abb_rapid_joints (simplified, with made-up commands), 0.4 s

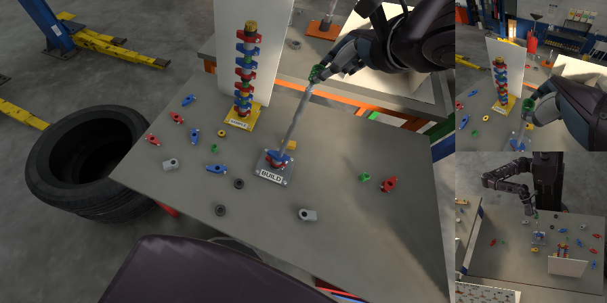R joints 111 42 -90 123 75 -64 99, 464 2 1107, 0 50 -87, 100 0 0, 8, tips 12 26 104, 12 55 105, 6 38 53, -9 36 47, -18 35 42. Torso joints 629. Base. Head 24 59. Camera 113 26 1335, 47 22 -85, 41 -91 0
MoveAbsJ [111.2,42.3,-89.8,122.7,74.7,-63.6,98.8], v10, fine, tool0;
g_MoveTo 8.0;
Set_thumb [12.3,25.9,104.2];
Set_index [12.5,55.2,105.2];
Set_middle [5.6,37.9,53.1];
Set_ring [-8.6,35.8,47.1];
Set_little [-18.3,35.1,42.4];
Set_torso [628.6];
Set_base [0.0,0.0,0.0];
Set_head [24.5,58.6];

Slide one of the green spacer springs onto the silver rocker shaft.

MoveAbsJ [109.8,42.3,-90.5,124.1,72.2,-63.3,100.4], v30, fine, tool0;
g_MoveTo 0.0;
Set_thumb [13.4,44.9,97.3];
Set_index [16.1,35.1,98.2];
Set_ring [-8.8,36.0,47.1];
Set_little [-17.9,35.1,42.3];
